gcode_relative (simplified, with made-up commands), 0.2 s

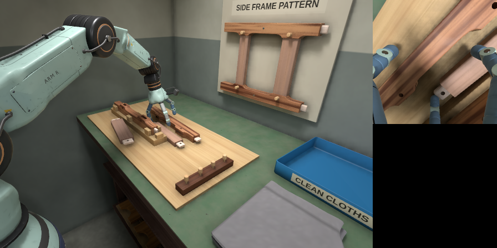R 601 239 48, 13 -19 -97, -99 -9 -12, 120, tips 0 -68 146, 58 34 147, -60 34 146. Base. Camera 24 -461 467, 64 62 -45, 69 -72 -1

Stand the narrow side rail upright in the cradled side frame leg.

G91 G1 X-3.0 Y-12.6 Z0.0
